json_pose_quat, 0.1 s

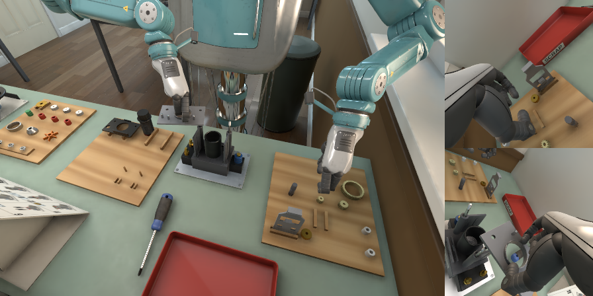R 381 -41 205, -1 0 -100, 83 56 0, 25, tips 16 19 107, 17 74 108, 6 44 64. L 444 321 142, 0 0 -100, -100 0 0, 15, tips 18 -26 106, 17 -68 107, 6 -43 74. Base. Camera 781 182 567, -65 -18 -74, -28 96 1
{"right": {"position": [0.381, -0.041, 0.205], "rotation": [0.002, -0.470, -0.883, 0.002], "gripper": 0.025, "thumb": [0.016, 0.019, 0.107], "index": [0.017, 0.074, 0.108], "middle": [0.006, 0.044, 0.064]}, "left": {"position": [0.444, 0.321, 0.142], "rotation": [0.000, -0.706, 0.708, 0.001], "gripper": 0.015, "thumb": [0.018, -0.026, 0.106], "index": [0.017, -0.068, 0.107], "middle": [0.006, -0.043, 0.074]}, "base": [0.000, 0.000, 0.000]}

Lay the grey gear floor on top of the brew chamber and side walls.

{"right": {"position": [0.371, 0.012, 0.206], "rotation": [0.000, -0.537, -0.843, -0.003], "gripper": 0.010, "thumb": [0.017, 0.027, 0.105], "index": [0.018, 0.066, 0.105]}, "left": {"rotation": [0.000, -0.706, 0.708, 0.000], "index": [0.017, -0.067, 0.107], "middle": [0.006, -0.044, 0.075]}}
